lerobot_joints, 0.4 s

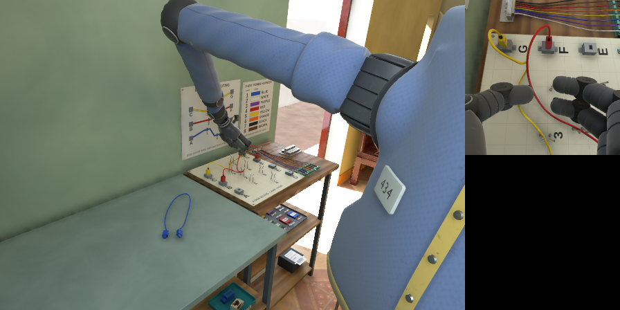R joints 109 43 123 84 7 21 -3, 218 -1112 110, -46 -36 -81, -63 77 1, 21, tips 0 -22 159, 15 21 160, -15 21 160. Torso joints 743. Base. Camera 399 287 684, -10 -91 -40, -100 9 5
{"j1.pos": 109.2, "j2.pos": 42.8, "j3.pos": 123.3, "j4.pos": 83.9, "j5.pos": 6.5, "j6.pos": 21.2, "j7.pos": -2.8, "grip.pos": 14, "thumb_x.pos": 0.0, "thumb_y.pos": -22.3, "thumb_z.pos": 158.6, "index_x.pos": 15.2, "index_y.pos": 21.4, "index_z.pos": 160.1, "middle_x.pos": -15.2, "middle_y.pos": 21.4, "middle_z.pos": 160.1, "t1.pos": 742.8, "forward.pos": 0.0, "left.pos": 0.0, "turn_left.pos": 0.0}

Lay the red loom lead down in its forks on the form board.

{"j1.pos": 106.9, "j2.pos": 49.9, "j3.pos": 125.4, "j4.pos": 71.9, "j5.pos": 12.8, "j6.pos": 33.3, "j7.pos": -8.0, "grip.pos": 8, "thumb_x.pos": 0.0, "thumb_y.pos": -17.5, "thumb_z.pos": 157.1, "index_x.pos": 15.2, "index_y.pos": 18.3, "index_z.pos": 158.9, "middle_x.pos": -15.2, "middle_y.pos": 18.3, "middle_z.pos": 158.8, "t1.pos": 742.7, "forward.pos": 0.0, "left.pos": 0.1, "turn_left.pos": 0.0}
